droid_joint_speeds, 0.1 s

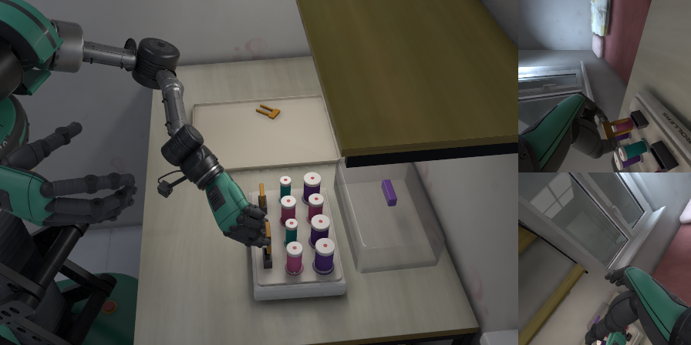R joints 52 41 1 139 52 -86 114, 466 -158 506, 51 84 -16, 84 -53 -10, 96, tips 15 -12 123, 21 106 124, 4 106 125, -13 107 122, -28 104 102. L joints 65 38 -67 107 25 -52 -14, 607 51 147, 72 25 -65, -33 94 -1, 21, tips 17 -20 125, 15 -69 126, 7 -44 68, -10 -41 60, -21 -40 54. Torso joints 224. Base. Camera 790 -550 946, -21 67 -71, 96 27 -3

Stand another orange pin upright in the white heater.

[0.01, 0.00, -0.01, 0.00, 0.00, 0.00, 0.00, 0.00, 0.000, 0.000, 0.000, 0.000, 0.000, 0.000, 0.000, 0.000, 0.000, 0.000, 0.000, 0.000, 0.000, 0.000, 0.000, -0.02, -0.01, -0.02, -0.04, 0.00, 0.07, -0.03, 0.93, 0.000, 0.000, 0.000, 0.000, 0.000, 0.000, 0.000, 0.000, 0.000, 0.000, 0.000, 0.000, 0.000, 0.000, 0.000, 0.000, 0.000, 0.000, 0.00]
